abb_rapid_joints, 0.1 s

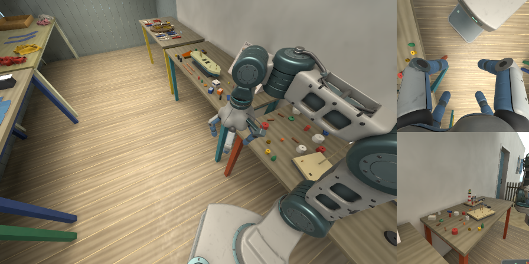R joints 32 -88 -2 92 -31 90 -4, 341 181 341, 0 0 -100, 0 100 0, 94, tips 0 -57 157, 57 0 158, 0 57 158, -57 0 158. Torso joints 591. Base. Head 19 51. Camera 10 188 757, 59 21 -78, 33 -94 0
MoveAbsJ [32.4,-87.5,-2.0,92.0,-31.0,90.1,-3.9], vmax, fine, tool0;
g_MoveTo 94.3;
Set_thumb [0.0,-56.7,157.2];
Set_index [56.6,0.0,157.6];
Set_middle [0.0,56.6,157.6];
Set_ring [-56.6,0.0,157.6];
Set_torso [591.4];
Set_base [0.0,0.0,0.0];
Set_head [19.3,51.4];

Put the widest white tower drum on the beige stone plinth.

MoveAbsJ [32.4,-87.5,-2.0,92.0,-31.0,90.0,-3.9], vmax, fine, tool0;
g_MoveTo 94.8;
Set_thumb [0.0,-56.5,157.4];
Set_index [56.7,0.0,157.6];
Set_middle [0.0,56.7,157.6];
Set_ring [-56.7,0.0,157.6];
Set_base [54.8,0.0,0.0];
